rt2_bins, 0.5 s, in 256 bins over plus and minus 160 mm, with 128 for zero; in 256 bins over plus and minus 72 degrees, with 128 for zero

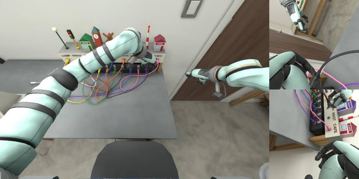R 479 -316 128, 31 -30 -90, 70 72 0, 23, tips 13 15 90, 13 64 91, 5 37 62. L 557 -77 150, 35 0 -94, 1 100 1, 2, tips 15 -27 90, 16 -46 92, 6 -38 53. Base. Head 0 46. Camera 168 -1 502, 55 0 -83, 0 -100 0

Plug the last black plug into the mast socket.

0 128 128 128 128 128 128 183 128 128 128 128 128 128 128 128 128 165 127 105 128 128 128 255 128 128 128 128 128 128 128 128 128 128 128 128 128 128
